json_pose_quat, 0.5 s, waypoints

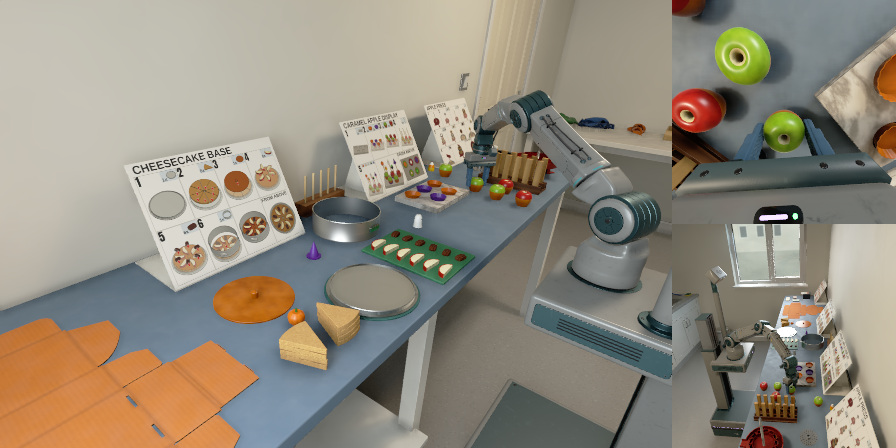R 575 -401 33, -1 0 -100, 60 80 -1, 56. Base. Camera 0 1135 544, 58 -70 -42, -76 -65 3
{"arm": {"position": [0.575, -0.401, 0.033], "rotation": [0.005, -0.318, -0.948, 0.004], "gripper": 0.056}, "base": [0.000, 0.000, 0.000]}

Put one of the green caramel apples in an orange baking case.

{"arm": {"position": [0.576, -0.396, 0.054], "rotation": [0.004, -0.318, -0.948, 0.004], "gripper": 0.044}}
